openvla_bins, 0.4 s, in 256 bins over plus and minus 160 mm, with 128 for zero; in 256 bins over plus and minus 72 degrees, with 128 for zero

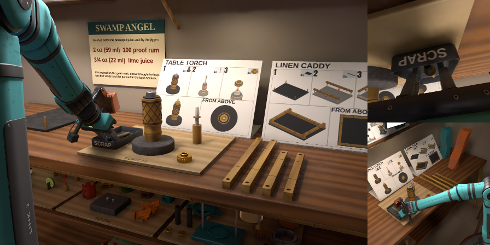R -244 52 1091, 29 56 78, -91 -10 41, 34. Camera 364, -2 -97 -26

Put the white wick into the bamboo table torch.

131 70 112 127 126 128 78
